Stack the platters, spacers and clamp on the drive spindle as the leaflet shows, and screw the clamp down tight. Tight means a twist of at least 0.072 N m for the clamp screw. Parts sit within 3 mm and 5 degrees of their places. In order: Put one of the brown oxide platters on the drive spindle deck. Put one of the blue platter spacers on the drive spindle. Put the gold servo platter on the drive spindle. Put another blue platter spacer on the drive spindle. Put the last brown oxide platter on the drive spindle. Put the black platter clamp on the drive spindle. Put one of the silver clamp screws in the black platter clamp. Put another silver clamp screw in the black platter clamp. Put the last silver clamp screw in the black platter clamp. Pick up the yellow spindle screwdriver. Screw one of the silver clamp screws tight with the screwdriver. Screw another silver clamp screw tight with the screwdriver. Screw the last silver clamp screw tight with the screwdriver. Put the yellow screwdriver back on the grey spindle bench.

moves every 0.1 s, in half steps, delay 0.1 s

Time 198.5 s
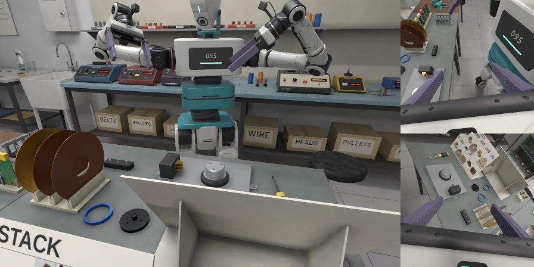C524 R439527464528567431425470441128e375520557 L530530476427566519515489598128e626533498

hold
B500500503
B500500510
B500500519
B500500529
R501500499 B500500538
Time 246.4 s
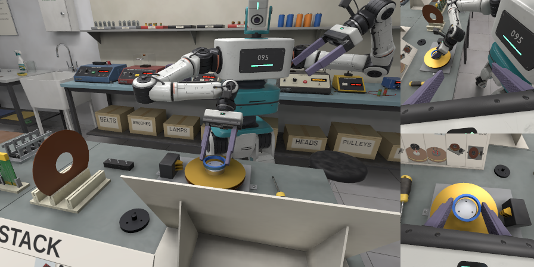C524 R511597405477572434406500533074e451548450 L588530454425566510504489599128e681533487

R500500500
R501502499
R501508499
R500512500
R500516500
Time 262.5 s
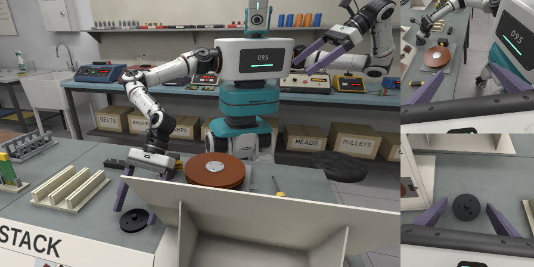C524 R455613362473577442409500541102e437545466 L588530453425566510504489599128e681533487

R499510499e501506501
hold
hold
hold
R500500500500498500460
R500500500499500499460
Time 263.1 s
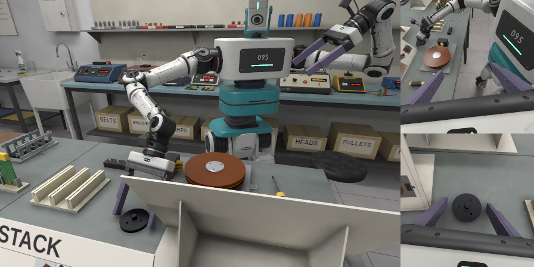C524 R455615362473577442409500541102e438546466 L588530454425566510504489599128e681533487

R500500500500500500460
R500500500500500500464
R500500500
hold
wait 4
R503482503500498500500
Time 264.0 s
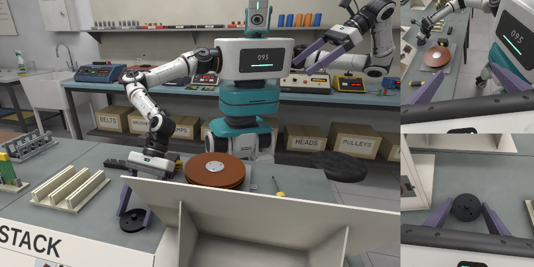C524 R455615362474577441409500541077e438546466 L588530454425566510504489599128e681533487

R510464507
R536452523506492500500
R563448540508486500500
R580448546508482500500
R585454549508480500500
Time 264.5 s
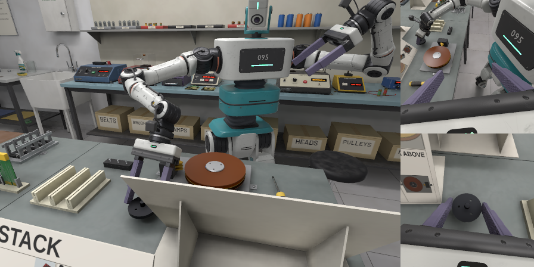C524 R462605367477578442406499535077e436543468 L588530453425566510504489599128e681533487

R591458549506478500500
R592462550503476500500
R589470556499474499500
R586480564496472498500
R585490571494472497500
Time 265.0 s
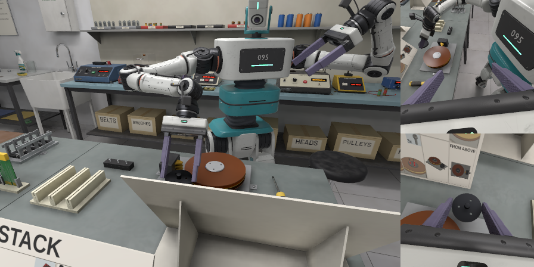C524 R487594381490580441401498514077e435541468 L588530453425566510504488599128e681533487

R582498574494472497500
R577506575496472498500
R569512572497476497500
R548518551499484499500
R526524527500490500500
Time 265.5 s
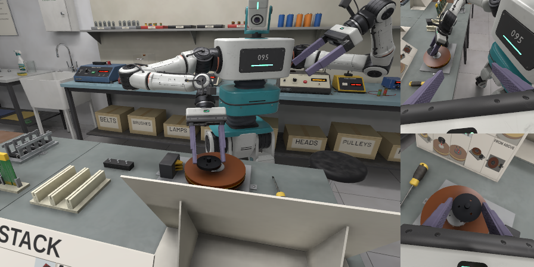C524 R508594401507577436401499488077e433541471 L588530454425566510504489599128e681533487

R510518510
R503506503
hold
hold
R501500499
R501504499
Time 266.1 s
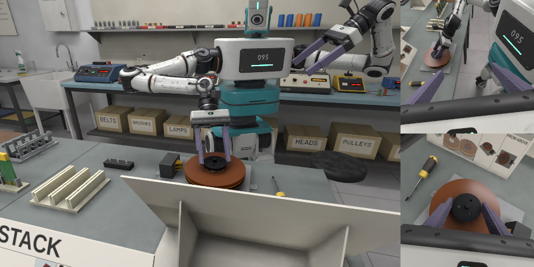C524 R512598405510577437401499484077e434542471 L588530454425566510504489599128e681533487

R500508500
R500510500
R500508500
R500506500
R500504500
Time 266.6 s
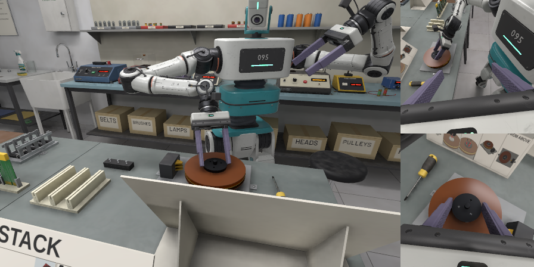C524 R512599405510577437401499484077e434543471 L588530454425566510504489599128e681533487

hold
hold
R497502500500500500515
hold
R500500500
hold
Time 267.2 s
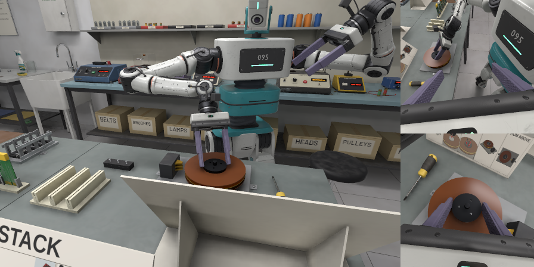C524 R512600405510576436401500484077e434543471 L588530454425566510504489599128e681533487

hold
hold
R499492501
R496476504
R479458504507504502500
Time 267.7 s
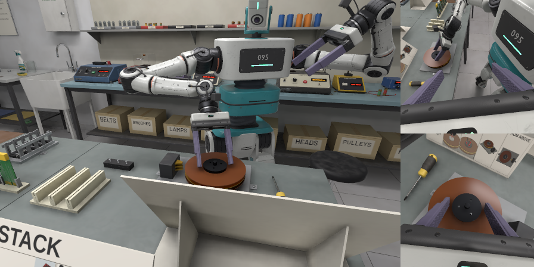C524 R512599405510577436401499484092e434543471 L588530454425566510504489599128e681533487

R450448500515512505500
R425448494522518506460
R410460495527520508460
R402474502527520508460
R398486509527522505460
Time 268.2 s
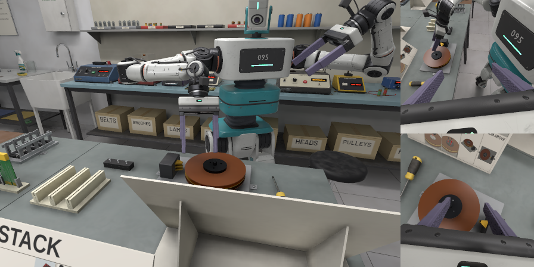C524 R496587405500586449400497496077e431535475 L588530454425566510504489599128e681533487

R396494519527522502470
R399504527525522501500
R402514536521522499500
R406522543520522498500
R410528547519520493500e487474562
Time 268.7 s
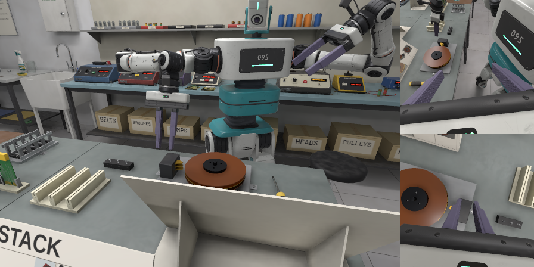C524 R468586411491596472401495515026e426527487 L588530453425566510504489599128e681533487

R415534550517520492500
R417536549516520490500
R418540548514520489500
R418542539514520489500
R419546528516522490500
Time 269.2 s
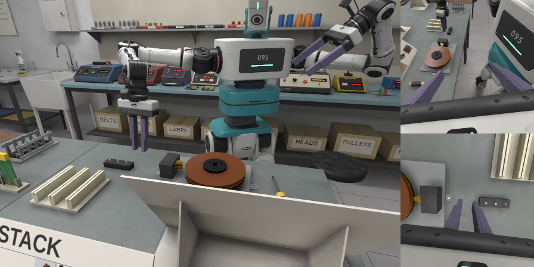C524 R445596424496599489406500534026e425520503 L588530454425566510504489599128e681533487

R436546517514518495500
R466542508509510497500
R487528501503504500500
R497512500501502501500
hold
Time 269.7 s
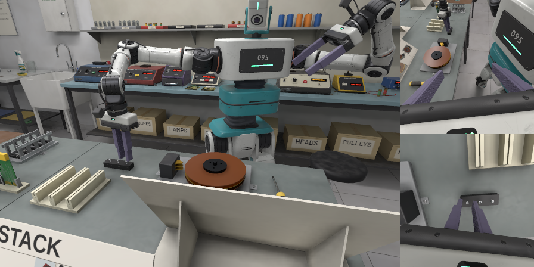C524 R431607429501600500411501546026e425520501 L588530453425566510504489599128e681533487

hold
hold
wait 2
R501498499
hold
hold
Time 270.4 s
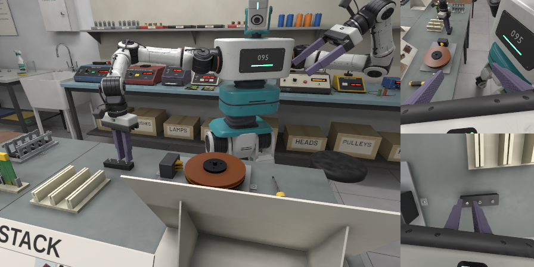C524 R431607428500600500411500546026e425520501 L588530454425566510504489599128e681533487

hold
R499508501
R500516503
R501518501
R500514500
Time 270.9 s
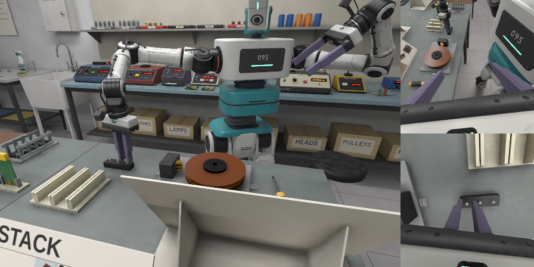C524 R431609429500600500411500546026e425520501 L588530454425566510504489599128e681533487

hold
R500504500
R500502500500500500474
hold
hold
hold
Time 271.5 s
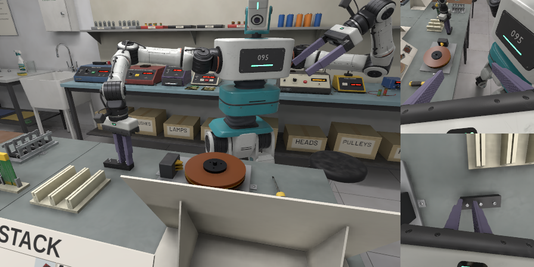C524 R431611429500600500411500546026e425521500 L588530454425566510504489599128e681533487

hold
hold
hold
hold
R500484500
R504466499
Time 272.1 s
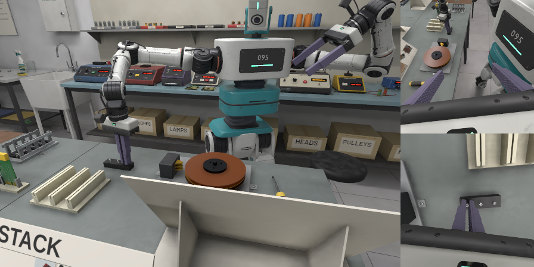C524 R431611429500600500411500546008e425520500 L588530454425566510504489599128e681533487

R526450495
R550444486
R571452479501498501500
R585464477
R590470472501498499500
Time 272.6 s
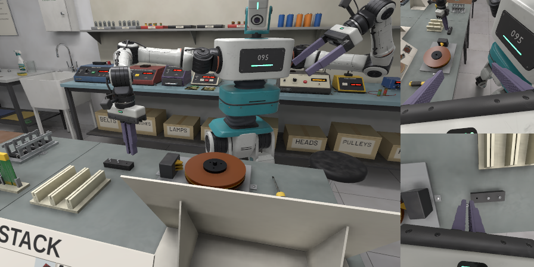C524 R441598426500600500411500545008e425521499 L588530454425566510504489599128e681533487

R591474471
R593480470501498499500
R593484467501498499500
R593488464503498497500
R591492463e534534420
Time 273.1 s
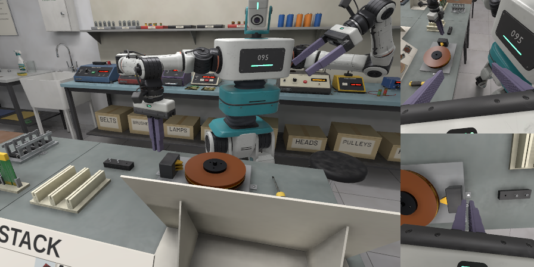C524 R466592418500600501410500544008e428531481 L588530454425566510504489599128e681533487

R591498463
R593502461499498499500
R593506464
R591506465497498500500
R590510470496498501500
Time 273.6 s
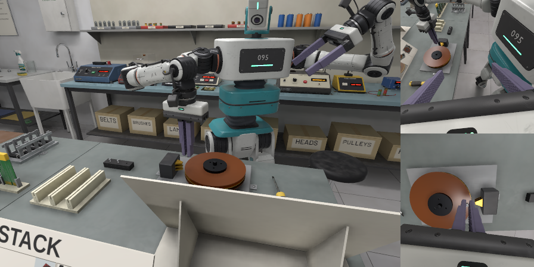C524 R492591407501600502410500543008e441540459 L588530454425566510504489599128e681533487

R583514474497498503500
R556520483
R528524492497500500500
R510516499
hold
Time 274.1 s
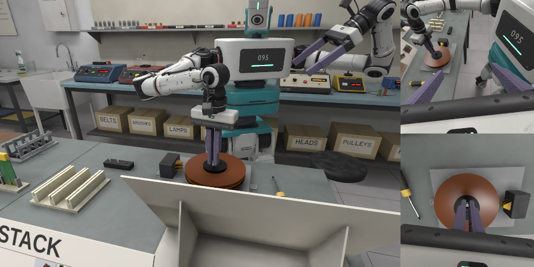C524 R510596401500600500409499542008e453544447 L588530453425566510504489599128e681533487

R500500500
hold
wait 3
R497502500
hold
hold
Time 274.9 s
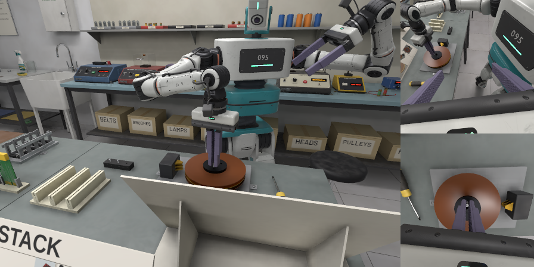C524 R510596401500600500409500542008e453545448 L588530454425566510504489599128e681533487

hold
R501500501
R503502500
R501508499
R500514500
R500514500
R500510500
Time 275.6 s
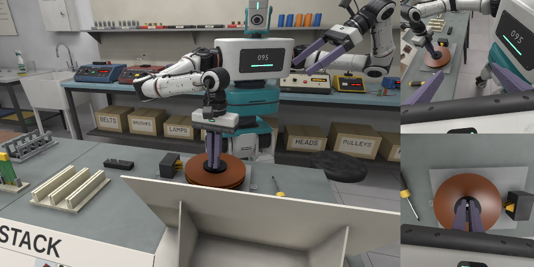C524 R510598401500600500409500542008e453545448 L588530454425566510504489599128e681533487

R500506500
hold
hold
R500502500500500500514
R501502501500500500508
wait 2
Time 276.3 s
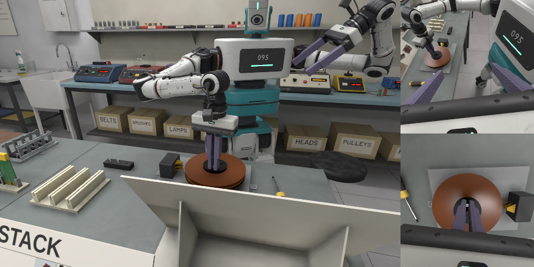C524 R510600401500600499409500542008e453546448 L588530454425566510504489599128e681533487

hold
R499500499
R499490499
R497472500
R480454505500504500500e484474507
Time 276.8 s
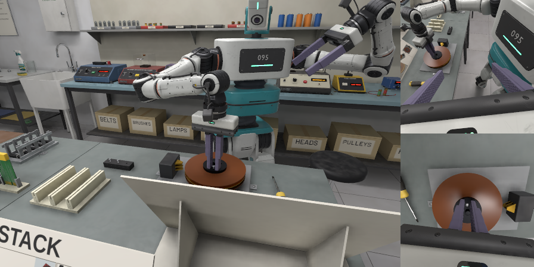C524 R510599401500600500409500542016e453546448 L588530454425566510504489599128e681533487

R452444513497510500500
R425452519496514501500
R407472525496518501500
R399492527496520501500
R396506530497520503500
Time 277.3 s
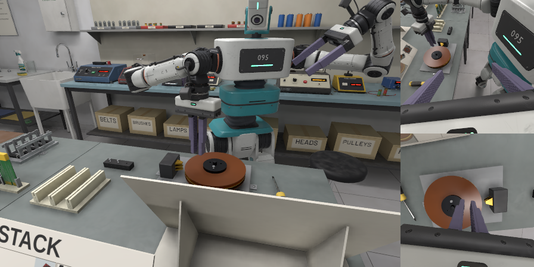C524 R495587405499600496414501551016e442539457 L588530454425566510504489599128e681533487

R397514532499520501510
R397518532499522501500
R399522533500526500500
R402526536501528499500
R403528540503530500500
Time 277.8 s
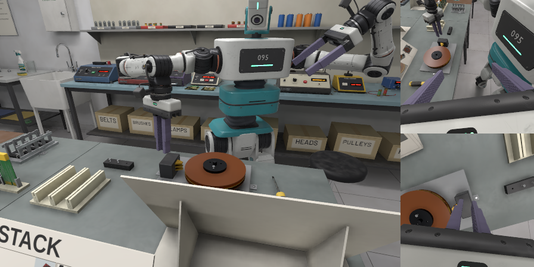C524 R466591414497600495427502568026e428531481 L588530454425565510504489599128e681533487

R404528542504532499500
R406528540506532497500
R404528539506532497500e495480549
R404528536503530497500e498484541
R405528530500528497500
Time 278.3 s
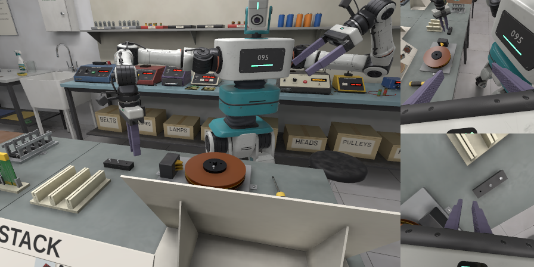C524 R440599425499600499451500587026e425522499 L588530454425566510504489599128e681533487

R422532525501520499500
R453532514500512500500
R480526505
R493512501500502503500
hold
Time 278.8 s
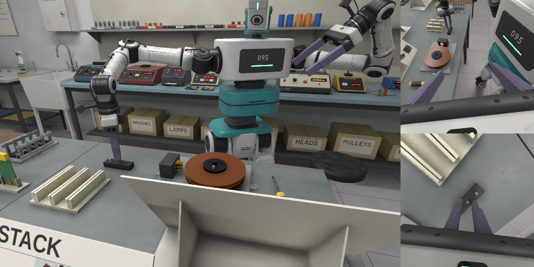C524 R422607431501600500466501594026e425519503 L588530453425566510504489599128e681533487

hold
hold
hold
R503500500
hold
hold
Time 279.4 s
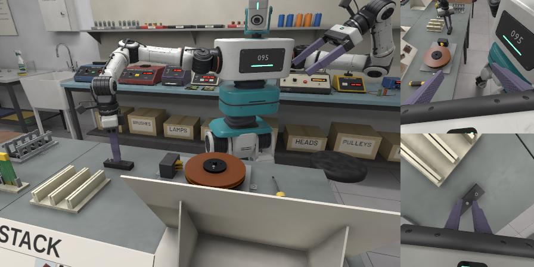C524 R422607431500600500466500594026e425519503 L588530454425566510504489599128e681533487

hold
R500506500
R500512500
R500514500
R499512499
R500508500
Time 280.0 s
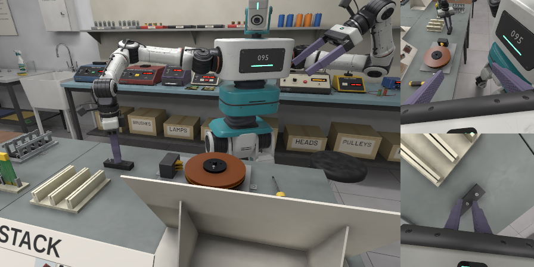C524 R423610431500600500466500594026e425519503 L588530454425566510504489599128e681533487

R500504500
R500502500
R500502500500500500474
hold
hold
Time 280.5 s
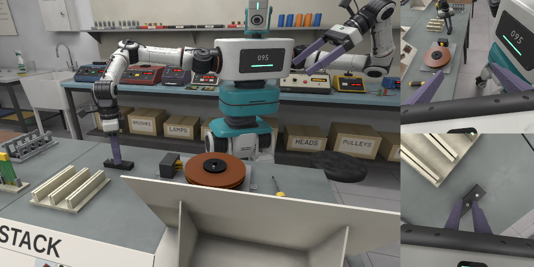C524 R423611431500600500466500594026e425520502 L588530454425566510504489599128e681533487

hold
hold
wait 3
R500482500
R504462499500502500500
R526448492501510499500
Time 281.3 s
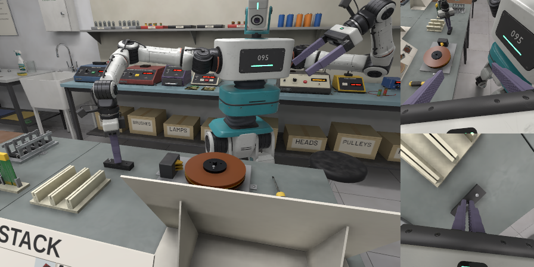C524 R422609431500600500466500594008e425519503 L588530453425566510504489599128e681533487

R551444484501520499500
R575454478501528499500
R591468474500534497500
R597476474502534496500
R600480477502534496500
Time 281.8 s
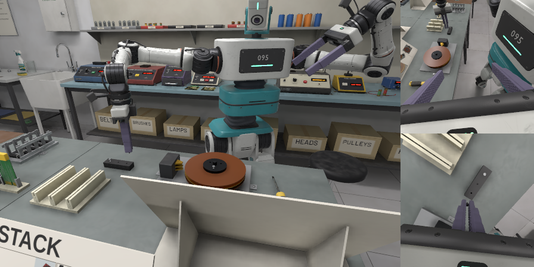C524 R438597426501600500486500599008e425521500 L588530454425566510504489599128e681533487

R600482477501536499500
R600482477501536499500
R601484478501536499500
R602488480501536499500
R601492478500536500500
